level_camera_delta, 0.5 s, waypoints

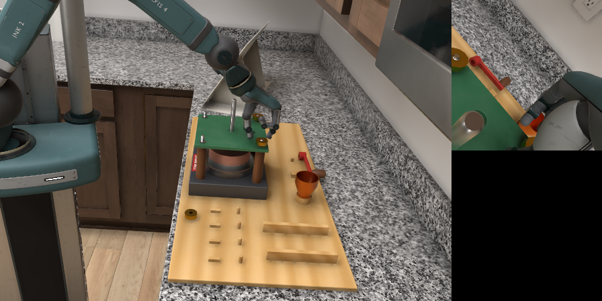R 121 468 935, 0 100 0, 98 0 17, 20, tips 16 23 124, 15 71 126, 7 44 74. Base. Camera 1556, 4 49 87, 100 -8 0

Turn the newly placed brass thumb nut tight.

R503501475491491494499t501500500i500499500m500500500 B500500500
